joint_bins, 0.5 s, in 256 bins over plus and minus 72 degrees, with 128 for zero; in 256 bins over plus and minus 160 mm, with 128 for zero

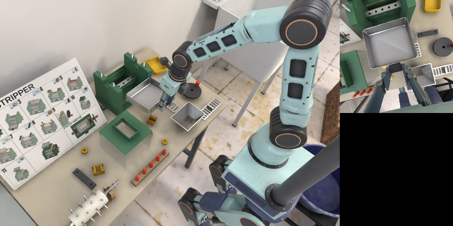R joints -26 15 -14 125 4 33 9, 434 86 912, 14 1 -99, 0 -100 0, 35. Torso joints 319. Base. Camera 69 656 1749, 31 -52 -80, -75 -65 13

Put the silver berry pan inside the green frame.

135 144 134 131 136 109 120 0 128 128 128 128
